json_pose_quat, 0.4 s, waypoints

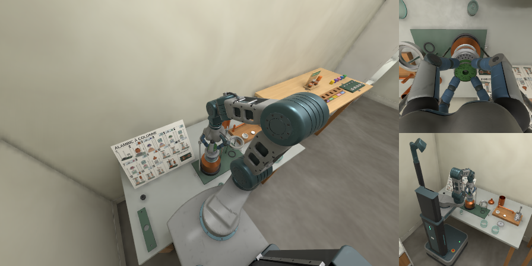R 344 -161 243, 0 0 -100, 71 71 0, 42, tips 0 -30 156, 30 0 156, 0 31 156, -31 0 156. Base. Camera 7 123 837, 57 -34 -75, -51 -86 0
{"arm": {"position": [0.344, -0.161, 0.243], "rotation": [0.000, 0.384, 0.924, -0.001], "gripper": 0.042, "thumb": [0.000, -0.030, 0.156], "index": [0.030, 0.000, 0.156], "middle": [0.000, 0.031, 0.156], "ring": [-0.031, 0.000, 0.156]}, "base": [0.000, 0.000, 0.000]}

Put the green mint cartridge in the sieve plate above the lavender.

{"arm": {"position": [0.344, -0.161, 0.232], "gripper": 0.027, "thumb": [0.000, -0.009, 0.146], "index": [-0.003, 0.000, 0.138], "middle": [0.000, -0.002, 0.138], "ring": [0.002, 0.000, 0.138]}}
